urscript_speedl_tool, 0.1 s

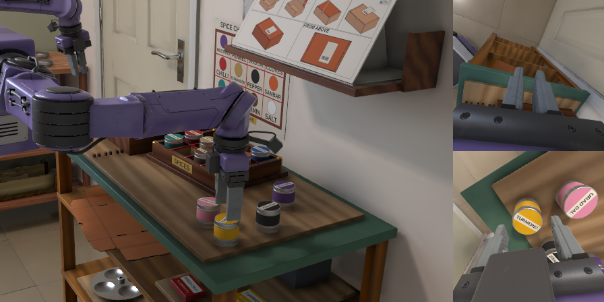R 27 532 1127, 0 100 1, -28 -1 96, 67. L -449 463 1938, 11 98 18, 72 -20 66, 18. Base. Camera 1466, 2 35 94, 100 -5 0

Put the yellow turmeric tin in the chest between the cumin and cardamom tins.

speedl(in_tool([0.004, 0.000, 0.005, 0.02, 0.01, -0.01]), a=5) # right
rq_move(72) # right
speedl(in_tool([0.000, 0.000, 0.000, 0.00, 0.00, 0.00]), a=5) # left
rq_move(206) # left
set_base([0.000, 0.000, 0.00])
